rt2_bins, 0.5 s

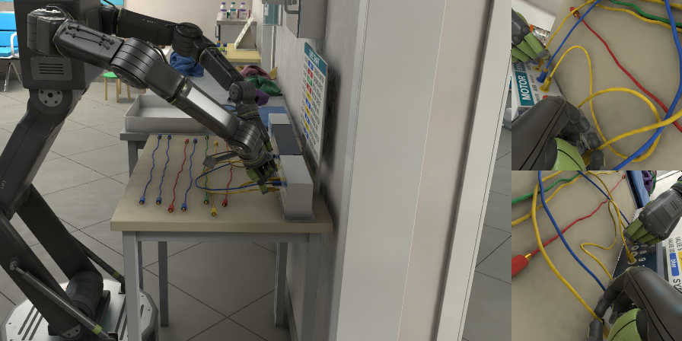R 590 -287 31, 44 1 -90, -4 100 -1, 0, tips 18 37 106, 19 55 108, 6 44 67, -10 42 60, -21 41 54. L 590 -46 27, 38 18 -91, 3 98 21, 0, tips 17 -37 106, 19 -54 108, 7 -44 67, -10 -41 60, -21 -40 55. Base. Camera 469 -1667 597, 6 94 -34, 100 -5 3

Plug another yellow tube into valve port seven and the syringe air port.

0 134 127 127 128 125 128 255 128 128 128 128 128 128 128 128 128 128 128 128 128 128 128 133 129 127 130 128 133 255 128 128 128 128 128 128 128 128 128 128 128 128 128 128 128 128 128 128
